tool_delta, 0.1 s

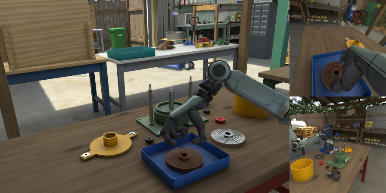R 110 397 673, 2 91 -42, -98 10 17, 29, tips 22 23 129, 22 89 130, 8 53 89, -13 48 79. Camera 459, -1 32 95, 100 4 0

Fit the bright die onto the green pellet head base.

R492487484498500504501t500500500i500499500m500500500r500500501
